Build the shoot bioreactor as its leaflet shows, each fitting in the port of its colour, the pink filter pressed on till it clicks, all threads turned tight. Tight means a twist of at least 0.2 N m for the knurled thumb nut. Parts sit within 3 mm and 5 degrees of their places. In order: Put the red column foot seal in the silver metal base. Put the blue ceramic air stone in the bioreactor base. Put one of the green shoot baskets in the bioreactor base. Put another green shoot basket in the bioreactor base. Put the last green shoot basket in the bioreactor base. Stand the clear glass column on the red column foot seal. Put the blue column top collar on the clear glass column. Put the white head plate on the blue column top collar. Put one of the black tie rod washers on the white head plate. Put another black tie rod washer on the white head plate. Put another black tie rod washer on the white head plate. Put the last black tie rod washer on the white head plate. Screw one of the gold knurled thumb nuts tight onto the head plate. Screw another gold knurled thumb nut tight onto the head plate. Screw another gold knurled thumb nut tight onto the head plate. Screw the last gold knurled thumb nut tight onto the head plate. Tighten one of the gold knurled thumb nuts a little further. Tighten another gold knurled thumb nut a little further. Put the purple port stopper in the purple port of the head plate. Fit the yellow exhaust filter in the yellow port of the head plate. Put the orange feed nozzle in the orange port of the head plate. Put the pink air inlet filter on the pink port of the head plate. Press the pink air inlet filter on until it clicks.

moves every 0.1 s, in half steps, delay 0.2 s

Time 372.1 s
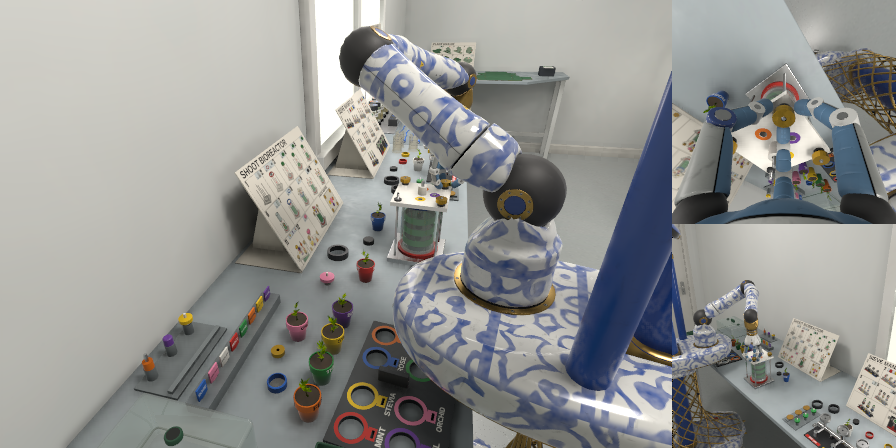C529 R570600488499600500509501400032t500476647i520512647m479512647e512519433

R499500498500448500500
R499500498500406500500
R499500498500386500500e524462489
R498498501500382500500
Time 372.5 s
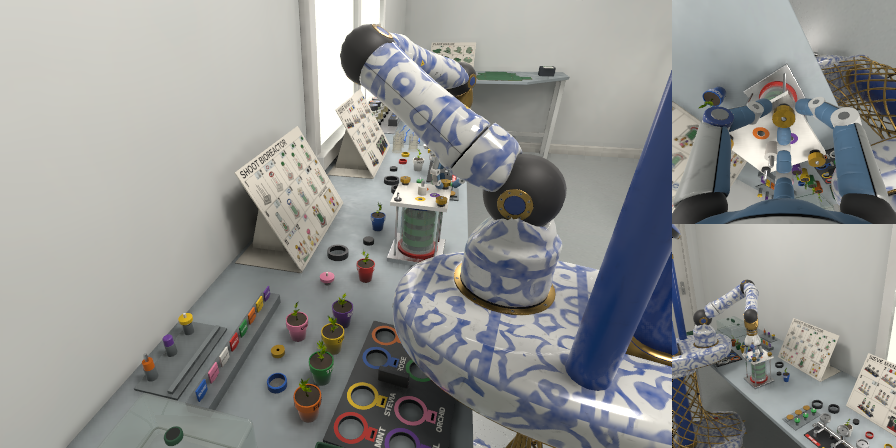C529 R570600488499600500533500406032t500476646i520512647m479512646e515515432

R498498501502382499500
R500498500503382501500
R502500499501382502500e535462490
R500500500500382500500
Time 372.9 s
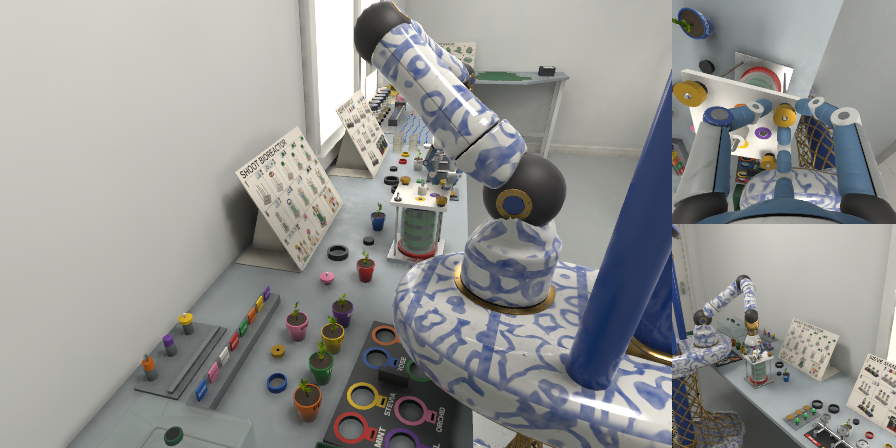C529 R569600488500600500593500462032t500476646i520512647m479512646e521506430

R500500500502382499500
R500498500502382499500
R502498499500382500500
R500498500500382500500e540474494
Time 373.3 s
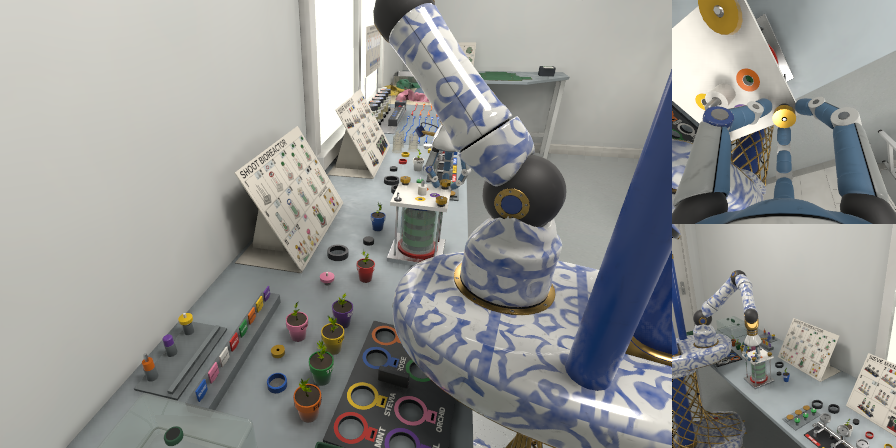C529 R569600487500600500590500544032t500476646i520512647m479512646e530499428

R498498501501382502500
R500500500501382502500
R500500500502382499500
R500500500502382499500
